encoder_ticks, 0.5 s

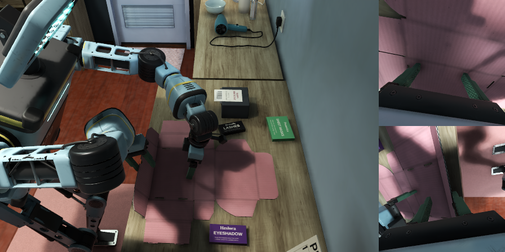R joints 134 12 -116 127 -112 72 30, 392 -30 73, 38 0 -93, -93 -1 -38, 50. L joints 109 7 -96 62 -84 87 -125, 541 29 17, -22 0 -97, 0 -100 0, 101. Torso joints 398. Base. Camera 616 -687 914, -7 71 -70, 100 7 -3
3568,2183,723,3495,768,2866,2389,50,3283,2128,961,2753,1093,3042,621,101,398,0,0,2048

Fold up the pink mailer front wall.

3544,2151,650,3451,593,2888,2454,20,3262,2087,969,2644,1135,3091,546,101,398,0,0,2048
